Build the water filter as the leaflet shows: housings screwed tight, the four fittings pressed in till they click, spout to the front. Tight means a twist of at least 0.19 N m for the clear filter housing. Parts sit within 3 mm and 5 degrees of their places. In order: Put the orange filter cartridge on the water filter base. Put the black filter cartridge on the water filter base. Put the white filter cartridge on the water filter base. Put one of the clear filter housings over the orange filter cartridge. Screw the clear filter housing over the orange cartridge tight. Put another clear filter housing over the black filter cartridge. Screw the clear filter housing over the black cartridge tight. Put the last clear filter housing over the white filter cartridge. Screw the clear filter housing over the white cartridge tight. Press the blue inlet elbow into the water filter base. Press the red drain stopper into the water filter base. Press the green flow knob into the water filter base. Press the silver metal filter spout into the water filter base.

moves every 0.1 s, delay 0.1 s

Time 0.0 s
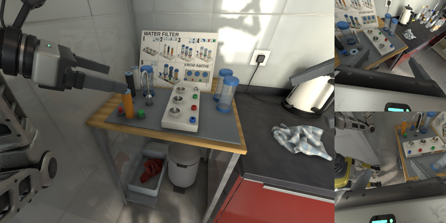C537 R562535307422559520519493598110e625550245 L473534327573548548556499417110e422579298 E511537

hold
R500497500 L500497500
R500490500e500491500 L500490500e500490500
R500482500e500481499 L500482500e500482499
R500477500e500477500 L500477500e500477500
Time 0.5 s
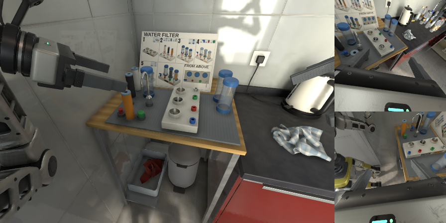C537 R562534307422559520519492598110e625550245 L473534327573548548556499417110e421579298 E511537

R500476500e500478502 L500476500e499476503
R500477500e500479502 L500477500e499477503
R500481500e500481500 L500481500e500481499
R500489500e500485497 L500489500e501489495
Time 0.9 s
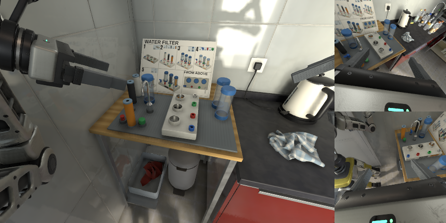C537 R562534307422560520519493598110e625549246 L473533327573548548556499417110e421578299 E511537

hold
hold
hold
hold
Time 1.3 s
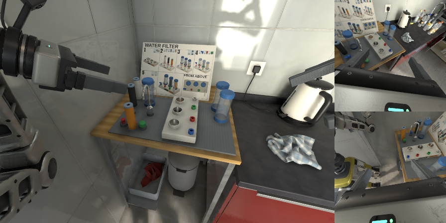C537 R562535307422559520519493598110e625550245 L473534327573548548556499417110e422579298 E511537

hold
B500500498
B500500491
B500500482
B500500472
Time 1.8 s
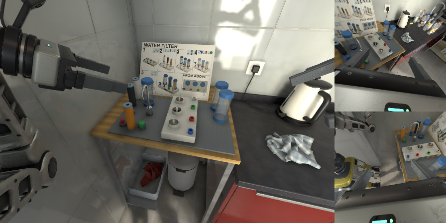C537 R562535307422560520519493598110e625550244 L473534327573548548556499417110e422579298 E511537

L501500500 B500500463
R501500499 B500500455
B500500447
B500500440
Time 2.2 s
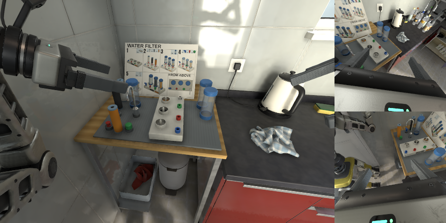C537 R563535306422559520519492598110e626550242 L473534327573548548556499417110e423579300 E511537

L501500500 B500500433
B500500428
B500500425
B500500422
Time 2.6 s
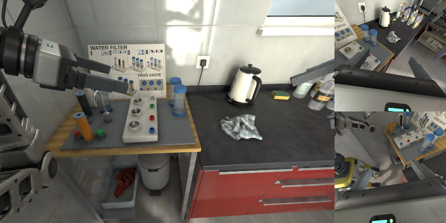C537 R563535306422559520520492598110e626550241 L473534327573548548556499417110e424579300 E511537

B500500420
B500500419
B500500420
B500500421
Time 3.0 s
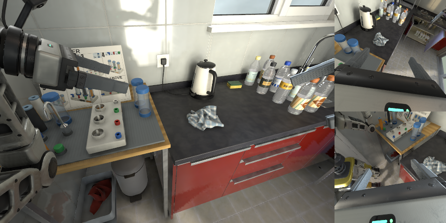C537 R563535306422559520520492598110e625550245 L473534327573548548556499417110e422579298 E511537

B500500424
B500500428
B500500433
B500500439
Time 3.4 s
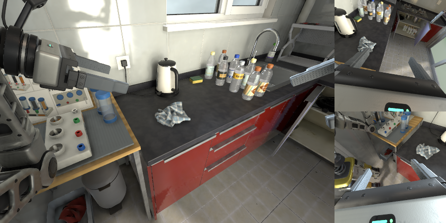C537 R563535306422559520520492598110e626550242 L473534327573548548556499417110e424579300 E511537

B500500446
B500500454
B500500463
L499500500 B500500471
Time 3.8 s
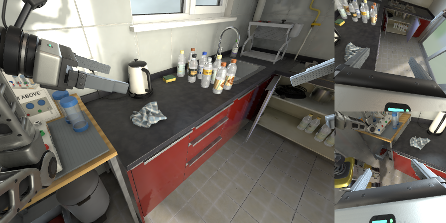C537 R563535306422559520519492598110e625550243 L473534327573548548556499417110e422579299 E511537

B500500480
L499500500 B500500490
R499500501 B504500498
L499500500 B514500500
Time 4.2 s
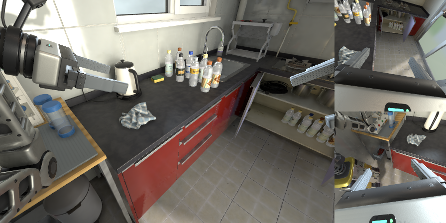C537 R563535306422559520519492598110e625550246 L473534327573548548556499417110e421579298 E511537

B528500500
B541500499
B552500499
R500500501 B558500499
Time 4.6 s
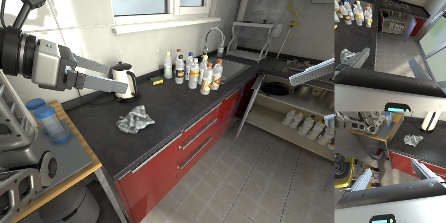C537 R562535307422559520520492598110e626550248 L473534327573548548556499417110e422579301 E511537

B561500499
L500500500 B561500499
B558500499
B550500500
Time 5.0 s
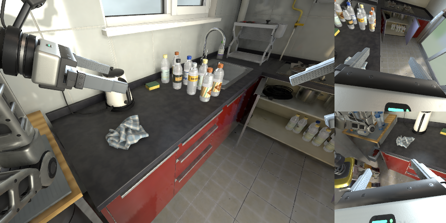C537 R562535307422559520519493598110e626550248 L473534327573548548556499417110e422579301 E511537

B540500500
B528500499
B514500499
B503500503
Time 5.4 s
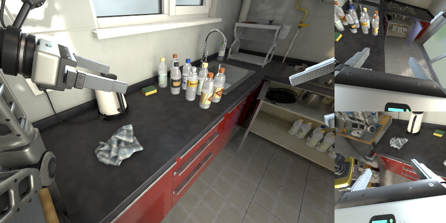C538 R562535307422559520519493598110e625550245 L473534326573548548556498417110e421579298 E511537

B499500512
B499500523
B500500534
R499500501 B501500544
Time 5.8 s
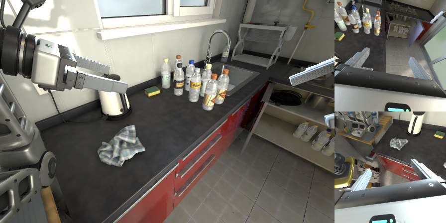C537 R562535307422559520519493598110e625550247 L473534327573548548556499417110e420579297 E511537

R499500500 L499500499 B501500554
B500500562
L499500500 B500500568
R499500500 L499500500 B500500573
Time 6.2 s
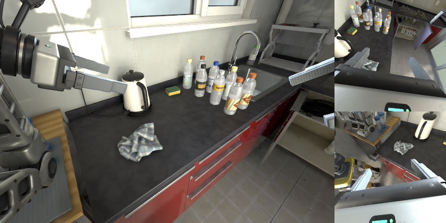C537 R562535307422559520519493598110e624550249 L472534326573548548556499417110e419579296 E511537

B500500577
B500500578
B500500578
B500500576
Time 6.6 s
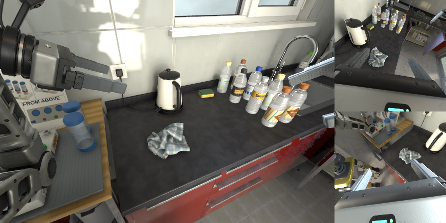C537 R562535307422559520519493598110e624550249 L472534326573548548556499417110e419579295 E511537

B500500573
B500500568
B500500561
B500500552
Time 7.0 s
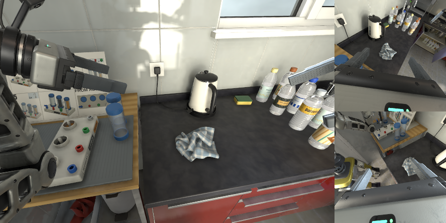C537 R562535307422560520519493598110e624550248 L472534326574548548556499417110e420579296 E511537

B500500543
B500500533
R501500499 L501500500 B500500522
B500500511
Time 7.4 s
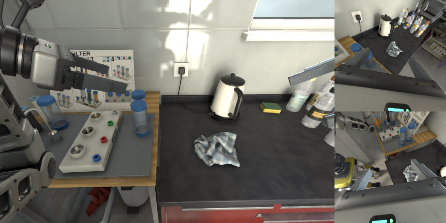C537 R562535307422560520519493598110e625550246 L472534326574548548556499417110e421579297 E511537

hold
R501500500 L501500500
hold
hold
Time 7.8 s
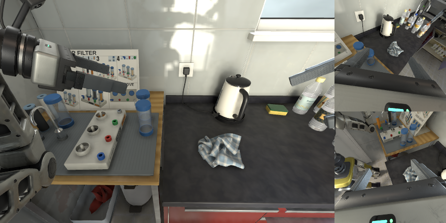C537 R562535307422559520519492598110e625550245 L473534327573548548556499417110e421579298 E511537

hold
E512499
E539498
E571496
E594495
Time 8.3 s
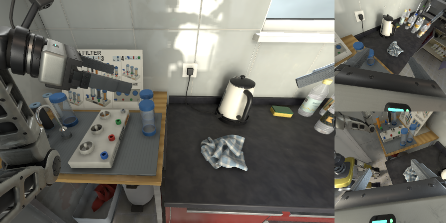C537 R569535301424559527528493596110e626550234 L481534329577548542548499412110e427579304 E516537

E597495
E578496
hold
hold
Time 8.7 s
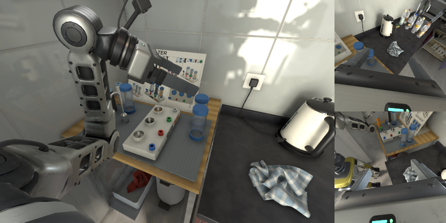C536 R590536271440559553561493579110e619550187 L519535329587548510512499401110e460580326 E538535

hold
hold
hold
hold
hold
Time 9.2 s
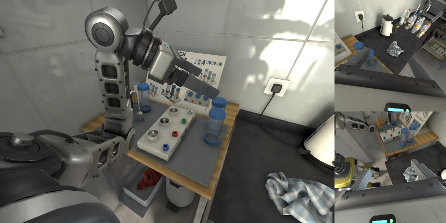C536 R592536267442559556565493576110e617551182 L523535328588548506508499400110e465580328 E541535

hold
L501499502500499500500
L502497504499496499500
L503494508497493498500e493496504
L504491512497490496500e488493505
L505488516496488495500e487491506
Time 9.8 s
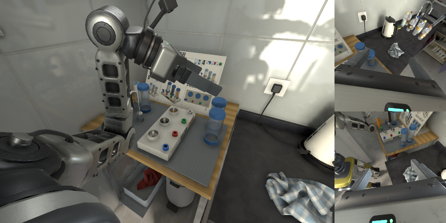C536 R592536267442559556565493576110e617551182 L525532331588545513517495402110e462578329 E541535

L506485519496485494500e486489508
L506482522496483491500e483487508
L505479525496481489500e480486508
L504476528497480487500e478483507
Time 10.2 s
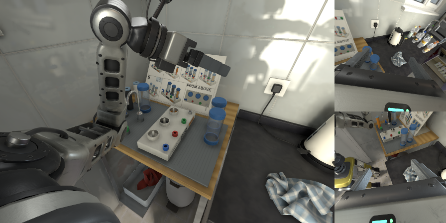C536 R592535267442559556565493576110e617550182 L527526339588538530537487408110e455572333 E541535

L502472529498480484500e475481506
L500469529499481482500e472479506
L497467529501482480500e470477504
L494464526504484478500e468476501
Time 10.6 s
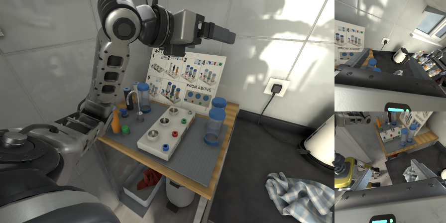C536 R592536267442559556565493576110e617551182 L528513352582518554557473423110e443563335 E541535

L492463522506487477500e467474499
L491463517508492478500e465473496
L491465511510496480500e464473493
L491469505512500482500e465472489
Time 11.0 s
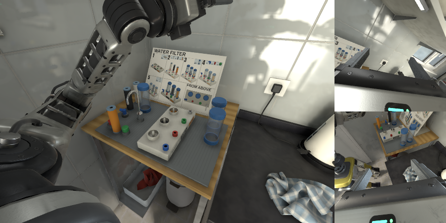C536 R592536267442559556565493576110e617550182 L524498361573486567558461429110e429551334 E541535

L490473499514504485500e462471484
L489477492516507490500e462470480
L490482485518509497500e466472478
L491492481519509503500e467475474
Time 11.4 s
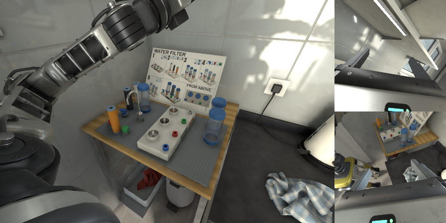C536 R592536267442559556565493576110e617551182 L520487359572459556547468417110e413538326 E541535

L492505483516509509500e469476471
L492519486512509515500e471478469
L488531492507507519500
L482541499502504522500
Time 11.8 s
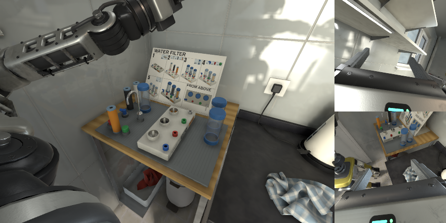C536 R592535267442559556565493576110e617550182 L516491353585462537538494408110e400529312 E541535

L476550506498500524500
L469555512494497525500e480492462
L462558515490493525500e483493462
L453559518488488524500e486495462
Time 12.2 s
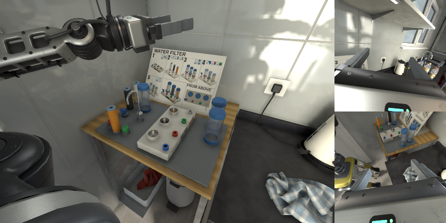C536 R592535267442559556565493576110e617550182 L504513356592497539539503408110e392526296 E541535

L447557517487486522500e488498463
L442554515485484520500e491498465
L440550513485482518500e493498467
L440544509486481515500e495502470
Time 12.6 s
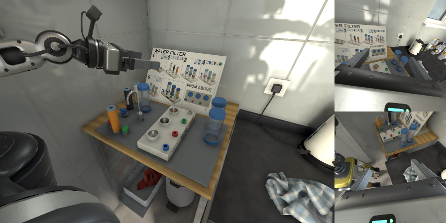C536 R592536267442559556565493576110e617551182 L481537363577533555558500419110e387526280 E541535

L443539505487481513500e496503473
L447533501489482511500e498503476
L453528499490484509500e499502480
L461523498492486507500e500502485
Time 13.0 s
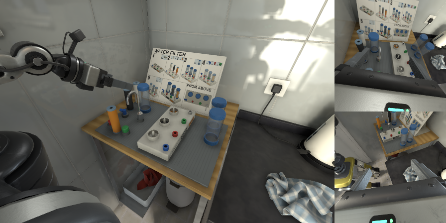C536 R592536267442559556565493576110e617551182 L457554364552556565578499438110e386527269 E541535

L468518497494489506500e500501487
L477513497495492504500e499501489
L486507498497495502500e500502495
L494503499
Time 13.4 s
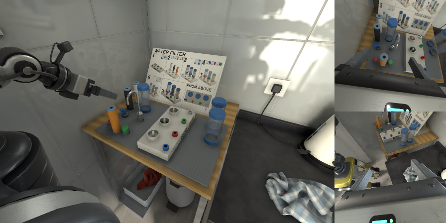C536 R592536267442559556565493576110e617550182 L444561363538565566587500451110e386528265 E541535

hold
L500500500
hold
L500500500500499500460
L500507500500499500460
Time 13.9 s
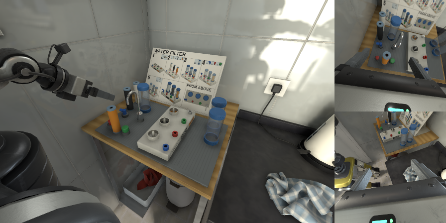C536 R592536267442559556565493576110e617551182 L443561363537565566587500452110e386528264 E541535

L499518501500500500460
L498528504500500500484
L499534506
L502534509
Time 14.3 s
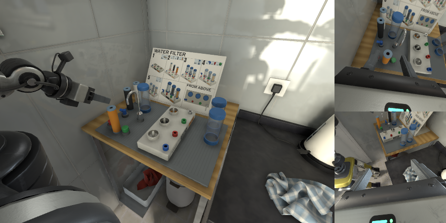C536 R592536267442559556565493576110e617551182 L442570364536565566588500452058e386529266 E541535

L505530512
L507526513
L508522513
L506517511
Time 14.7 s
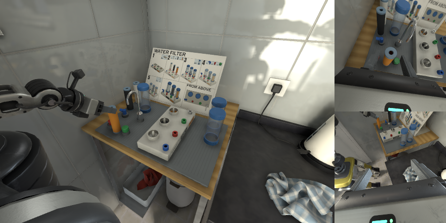C536 R592536267442559556565493576110e617551182 L445583369536565566588500452058e386531275 E541535

L504512508
L503507505
L502503502
hold
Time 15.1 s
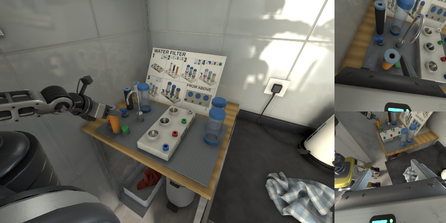C536 R592536267442559556565493576110e617551182 L447587372536565566588500452058e387533279 E541535

L499500500500500500460
L499500500500500500460
L500500500500500500460
L500500500500500500466
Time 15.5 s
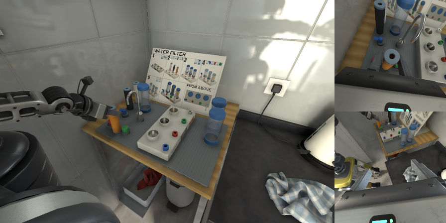C536 R592536267442559556565493576110e617551182 L446587372536565566588500452034e387533279 E541535

hold
hold
L500486500e500499497
L500470500e500498494
L501459499
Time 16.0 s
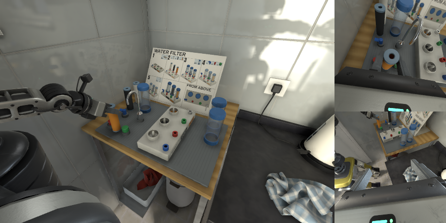C536 R592535267442559556565492576110e617550182 L446581372536565566588500452034e386532277 E541535

L503456498
L508462495
L516473491500500500500
L526485485
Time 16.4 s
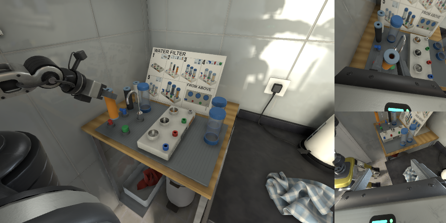C536 R592535267442559556565492576110e617550183 L450565370536566566588500452034e386529276 E541535

L534494481e501501510
L541499481500500500500e503504521
L544501485e507503533
L546503492e510504543
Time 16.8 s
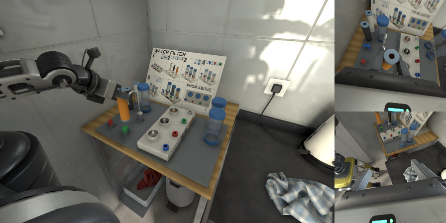C536 R592536267442559556565493576110e617551182 L467564363536566566588500452034e388531285 E541535

L547504500e519506554
L549504509
L550504516
L546503521
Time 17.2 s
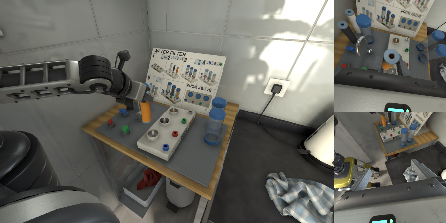C536 R592536267442560556565492576110e617551182 L488566366536566566588500452034e399533310 E541535

L541503525500499500500
L534503531
L529503537
L522503543
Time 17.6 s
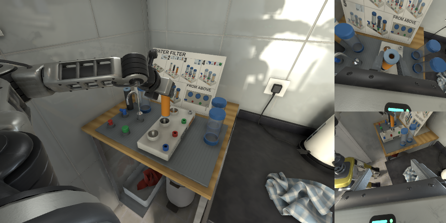C536 R592536267442560556565492576110e616551182 L504568379535566566588500453034e414536327 E541535

L517503546
L512505537
L507506525
L502504513
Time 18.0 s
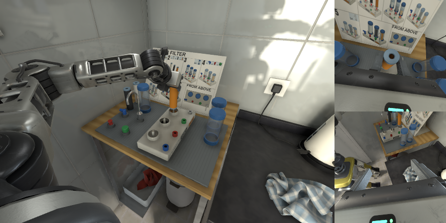C536 R592536267442559556565493576110e616551182 L510570395535566566588500453034e423539332 E541535

hold
hold
hold
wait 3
L500504500501500500500
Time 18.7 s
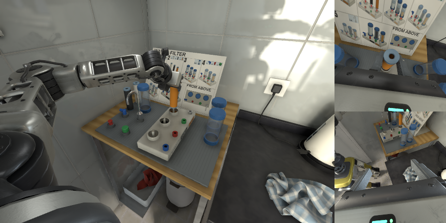C536 R592536267442559556565493576110e617551182 L510570396535566567588500453034e423539333 E541535

L501508500
L500509500501500499500
L500509500
L500511499
